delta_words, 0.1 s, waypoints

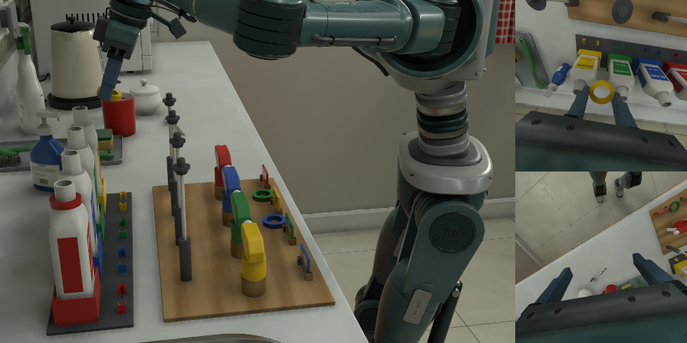R 6 251 1557, 0 100 0, -14 0 -99, 110. L -256 318 1137, -34 94 -3, 8 0 -100, 41. Base. Camera 569, 0 38 92, 100 0 0

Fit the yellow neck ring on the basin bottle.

R right 0 tipaway 0 L left 52 down 13 away 39 cw 1 tipleft 4 close 9 B500500500
